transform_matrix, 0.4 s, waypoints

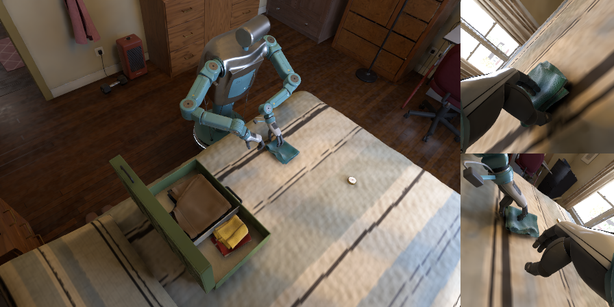R 594 -287 121, 5 6 -100, 61 79 7, 36, tips 15 21 124, 21 72 125, 4 72 125. L 596 -87 21, 19 0 -98, -98 2 -19, 54, tips 15 -13 125, 21 -81 125, 4 -81 125. Base. Camera 1229 -1156 1409, -42 45 -79, 66 75 7
right matrix: -0.791 0.610 0.047 0.594 0.612 0.789 0.056 -0.287 -0.003 0.073 -0.997 0.121; gripper: 0.036; thumb: 0.015 0.021 0.124; index: 0.021 0.072 0.125; middle: 0.004 0.072 0.125
left matrix: -0.019 -0.982 0.186 0.596 -1.000 0.018 -0.005 -0.087 0.001 -0.186 -0.982 0.021; gripper: 0.054; thumb: 0.015 -0.013 0.125; index: 0.021 -0.081 0.125; middle: 0.004 -0.081 0.125
base: 0.000 0.000 0.000

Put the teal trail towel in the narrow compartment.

right gripper: 0.037; thumb: 0.015 0.020 0.125; middle: 0.005 0.072 0.125
left matrix: -0.019 -0.981 0.192 0.596 -1.000 0.017 -0.010 -0.087 0.006 -0.192 -0.981 0.019; gripper: 0.043; thumb: 0.015 -0.019 0.124; index: 0.021 -0.076 0.125; middle: 0.004 -0.077 0.125
